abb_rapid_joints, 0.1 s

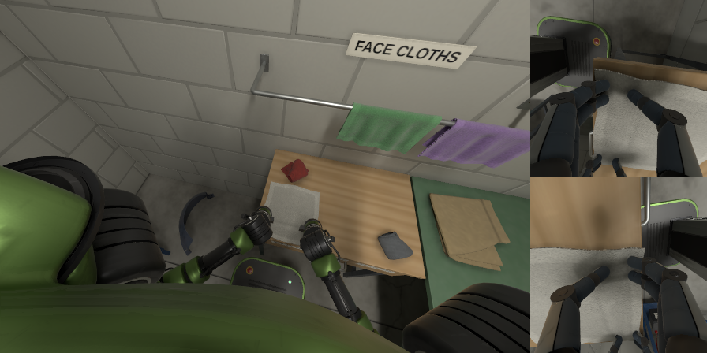R joints -37 -30 126 -26 -65 -136, 302 -110 819, 0 0 -100, -100 4 0, 24, tips 0 -21 146, 12 20 146, -12 20 147. L joints -43 -26 123 -29 -69 -132, 306 77 820, 0 0 -100, 100 3 0, 25, tips 0 21 146, 12 -20 146, -12 -20 146. Torso joints 648. Base. Head 14 60. Camera 95 16 1638, 49 12 -87, 24 -97 0
T_ROB_R: MoveAbsJ [-36.7,-29.8,125.5,-26.4,-65.3,-136.3], vmax, fine, tool0;
T_ROB_R: g_MoveTo 24.2;
T_ROB_R: Set_thumb [0.0,-21.1,145.6];
T_ROB_R: Set_index [11.5,20.2,146.5];
T_ROB_R: Set_middle [-11.5,20.3,146.6];
T_ROB_L: MoveAbsJ [-43.0,-26.0,123.3,-28.9,-69.4,-131.6], vmax, fine, tool0;
T_ROB_L: g_MoveTo 24.6;
T_ROB_L: Set_thumb [0.0,21.3,145.5];
T_ROB_L: Set_index [11.5,-20.4,146.4];
T_ROB_L: Set_middle [-11.5,-20.4,146.5];
Set_torso [648.4];
Set_base [0.0,0.0,0.0];
Set_head [13.9,60.0];

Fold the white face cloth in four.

T_ROB_R: MoveAbsJ [-36.0,-29.4,125.0,-26.1,-65.0,-136.9], vmax, fine, tool0;
T_ROB_R: g_MoveTo 16.3;
T_ROB_R: Set_thumb [0.0,-16.1,145.6];
T_ROB_R: Set_index [11.5,15.2,146.5];
T_ROB_R: Set_middle [-11.5,15.4,146.6];
T_ROB_L: MoveAbsJ [-42.3,-25.5,122.7,-28.6,-68.9,-132.2], vmax, fine, tool0;
T_ROB_L: g_MoveTo 16.7;
T_ROB_L: Set_thumb [0.0,16.3,145.5];
T_ROB_L: Set_index [11.5,-15.4,146.4];
T_ROB_L: Set_middle [-11.5,-15.4,146.5];
Set_base [0.0,0.1,0.0];
